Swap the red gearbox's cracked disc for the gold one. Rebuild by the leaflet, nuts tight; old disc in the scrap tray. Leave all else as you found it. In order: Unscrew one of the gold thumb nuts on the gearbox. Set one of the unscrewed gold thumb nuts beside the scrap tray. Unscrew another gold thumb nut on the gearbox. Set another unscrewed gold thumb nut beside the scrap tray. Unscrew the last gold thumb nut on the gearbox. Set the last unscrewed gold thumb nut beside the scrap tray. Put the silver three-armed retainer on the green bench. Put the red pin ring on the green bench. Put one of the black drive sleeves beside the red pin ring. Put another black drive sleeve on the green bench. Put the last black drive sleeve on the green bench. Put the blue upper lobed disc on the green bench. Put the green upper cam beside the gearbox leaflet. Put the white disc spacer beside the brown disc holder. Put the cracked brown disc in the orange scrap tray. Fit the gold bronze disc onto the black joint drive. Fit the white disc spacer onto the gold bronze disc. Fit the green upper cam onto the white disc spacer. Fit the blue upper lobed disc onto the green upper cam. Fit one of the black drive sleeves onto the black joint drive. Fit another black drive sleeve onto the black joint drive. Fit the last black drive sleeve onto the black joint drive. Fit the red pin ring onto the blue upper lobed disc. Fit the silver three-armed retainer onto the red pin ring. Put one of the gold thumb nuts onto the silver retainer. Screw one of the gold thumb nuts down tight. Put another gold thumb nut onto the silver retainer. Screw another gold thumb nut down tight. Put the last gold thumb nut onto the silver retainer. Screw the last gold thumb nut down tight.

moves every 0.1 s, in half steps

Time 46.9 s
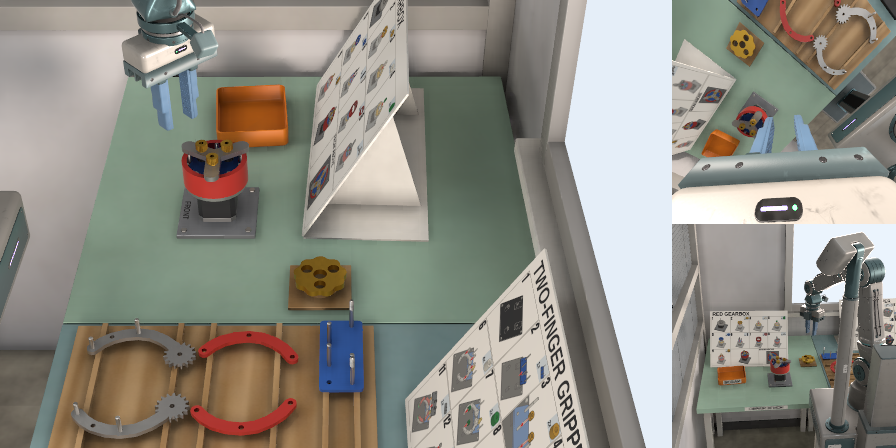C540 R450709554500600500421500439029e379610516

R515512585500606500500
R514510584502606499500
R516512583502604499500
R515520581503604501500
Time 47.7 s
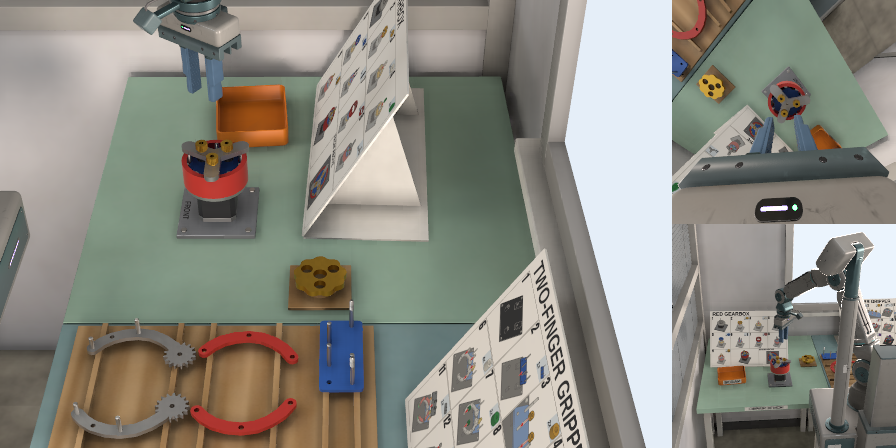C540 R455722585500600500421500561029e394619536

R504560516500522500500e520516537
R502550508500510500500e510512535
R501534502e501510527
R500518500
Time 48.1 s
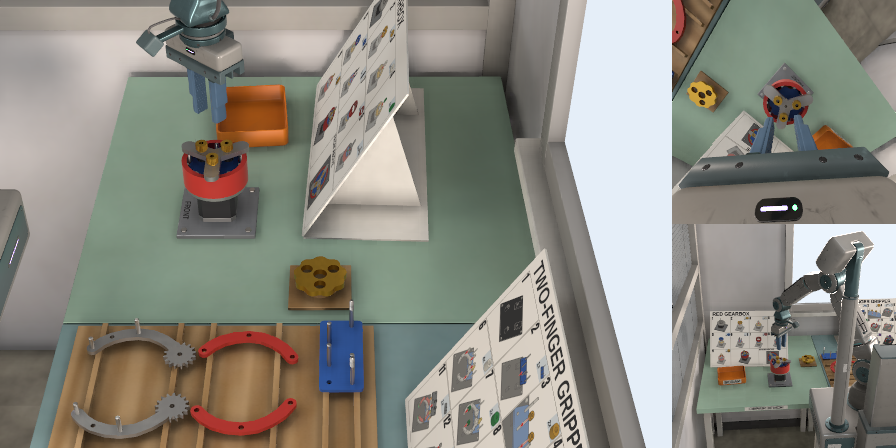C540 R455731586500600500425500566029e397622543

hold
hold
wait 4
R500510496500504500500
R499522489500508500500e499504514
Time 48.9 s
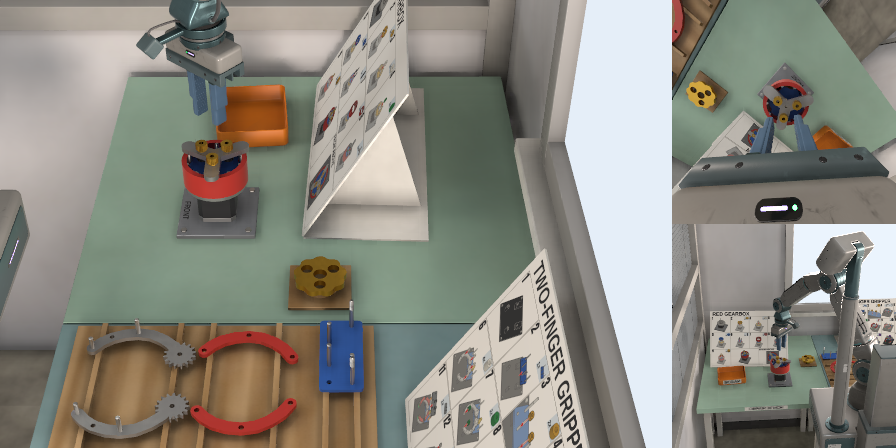C540 R455732586500600500426500567029e397622544

R499538485500514500500e497510527
R500548484500516500500e498516533
R500546484500514500500e499518532
R501536490500510500500e499514528
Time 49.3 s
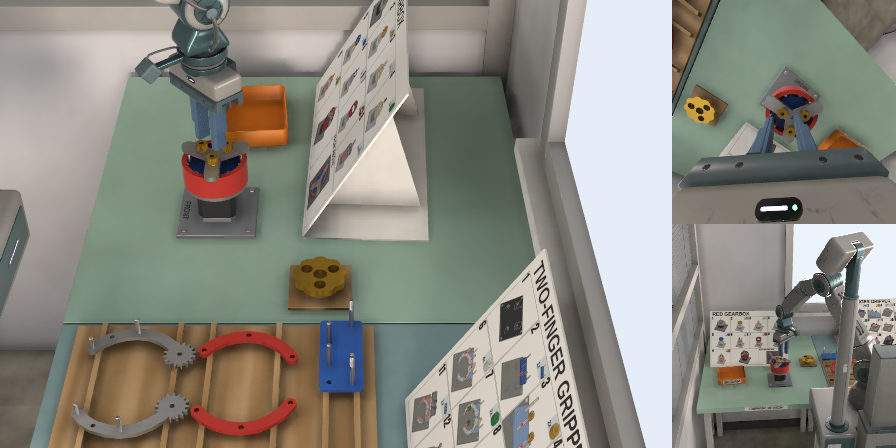C540 R455741583500600500433500574029e396625550

R499528494e501512522
R501524497500502500500e501512518
R502522499e500510516
R500518500e501508515
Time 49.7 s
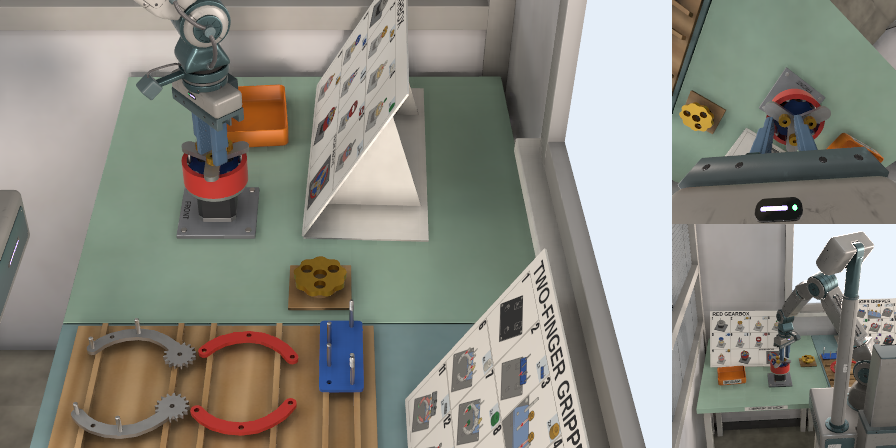C540 R455747582500600500435500576029e397628554

R498510501e500504509
hold
hold
R502500499500500500481
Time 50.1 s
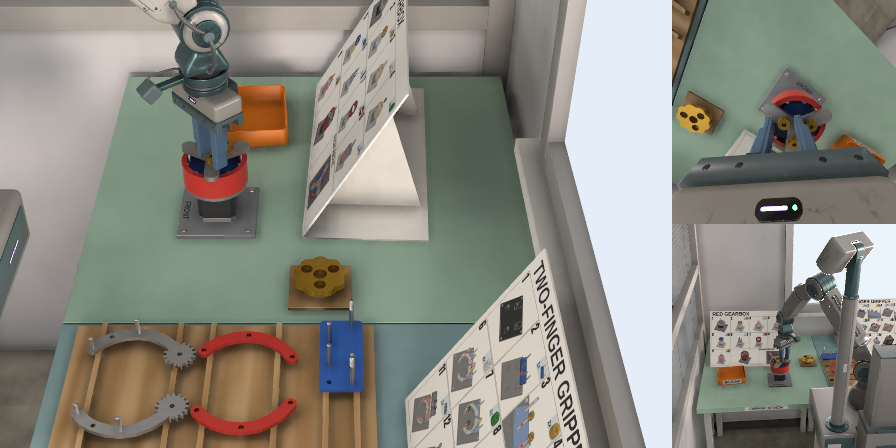C540 R455748582500600500435500576029e397628556

hold
hold
hold
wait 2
R499500498499466498500
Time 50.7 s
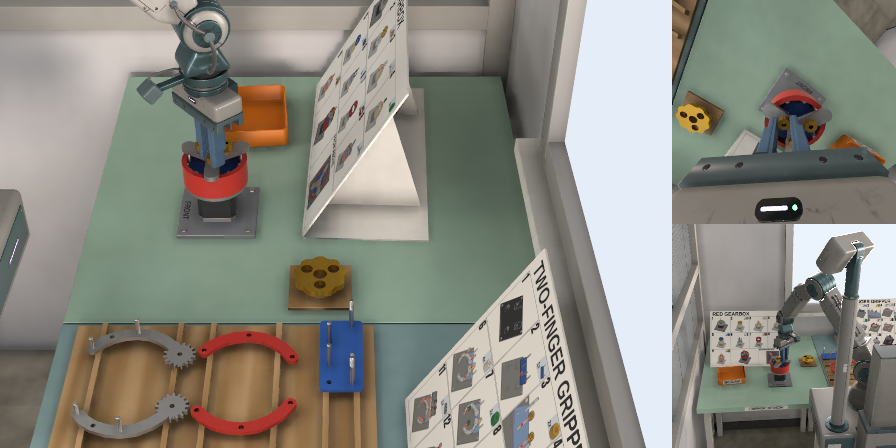C540 R455748582500600500433500574017e397629556

R499498498499428498500
R501498497500406500500
R501498497500398500500
R501498497499394498500
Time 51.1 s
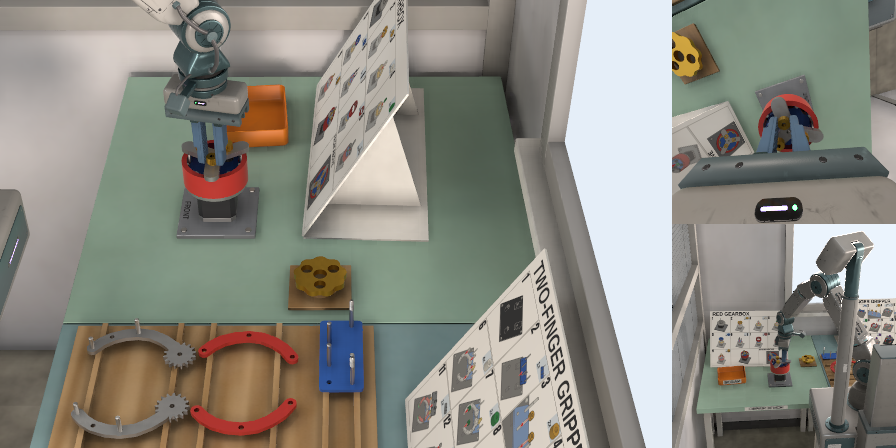C540 R455748582500600500401500513017e400627551

R501498497497394499500
R501498497497394499500
R501498497499392498500
R501498497499392498500
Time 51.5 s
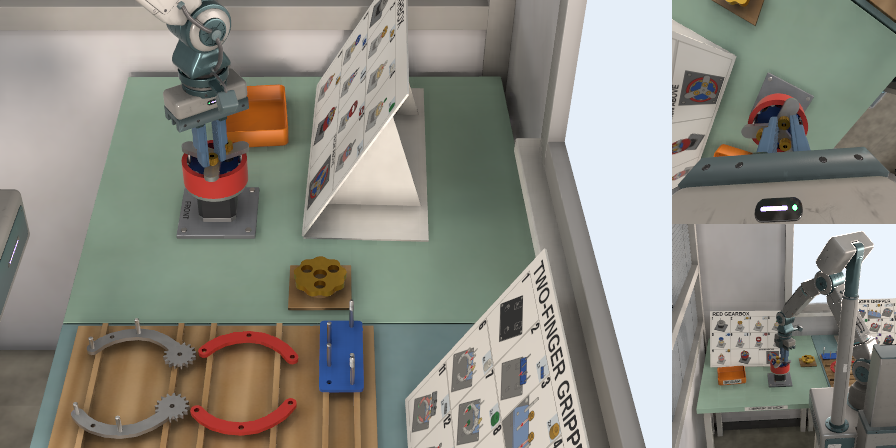C540 R455748582500600500421500439017e404627545

R501498497499392498500
R503498496499394498500
R503498496499394498500
R503500496499392498500
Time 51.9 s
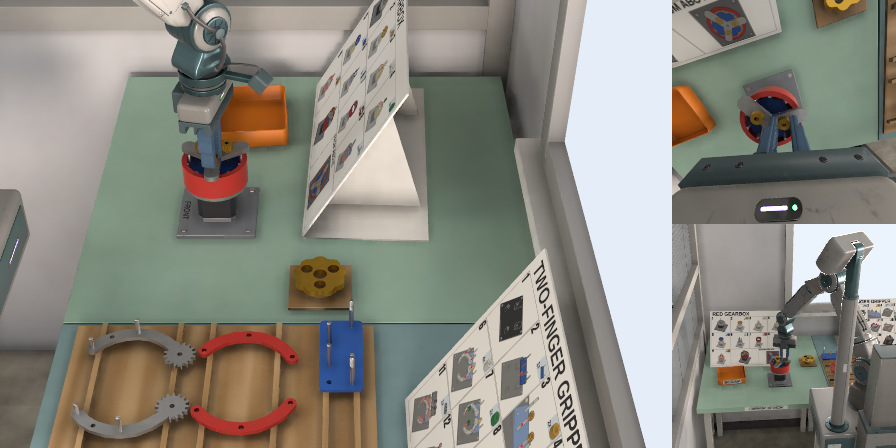C540 R455748582500600500488500401017e409627540

R504500498497392499500
R504500498497394499500
R504500498499394498500
R504500498499394498500e526508468
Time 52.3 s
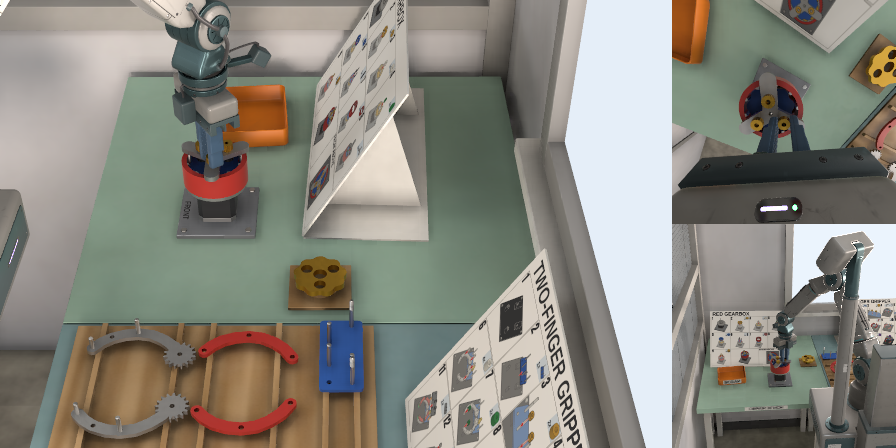C540 R455748582500600500562500422017e413628534

R502500499499392498500
R502500499497392499500
R501500497497394499500
R501500497499394498500
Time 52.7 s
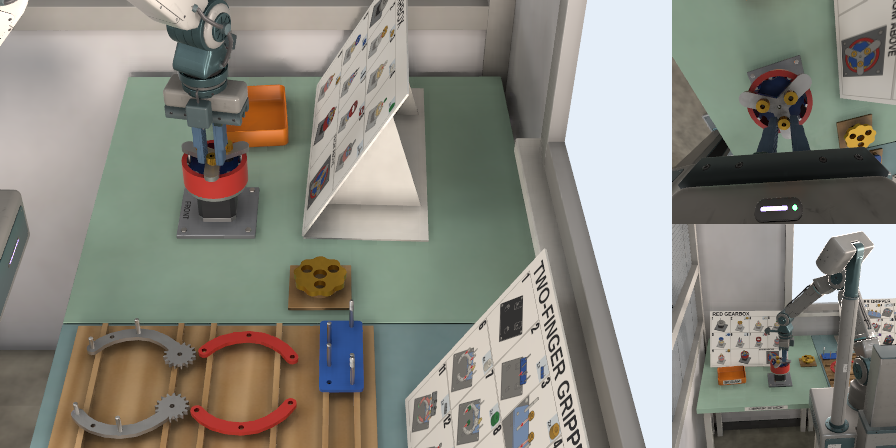C540 R455748582500600500599500489017e419630528

R501500497499394498500
R501500497497392499500
R501500497497392499500
R501500497498394501500
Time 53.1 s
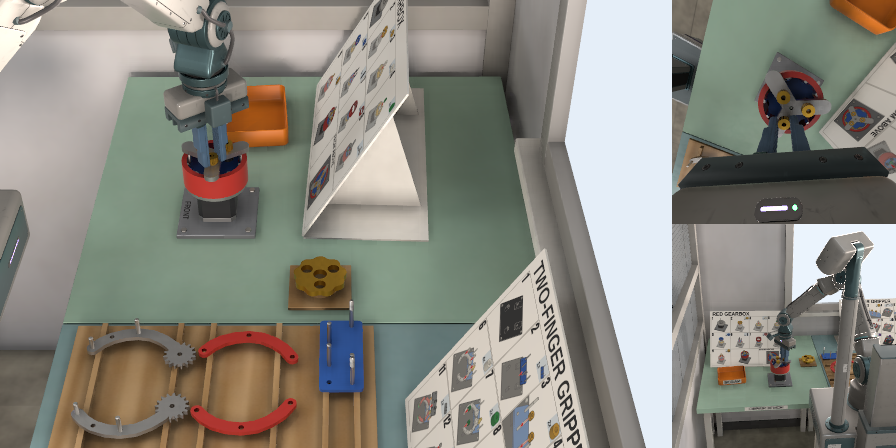C540 R455748582500600500577500564017e424632522

R501500497498394501500
R501500497500394500500
R501500497500394500500
R501500497497394499500e530528468
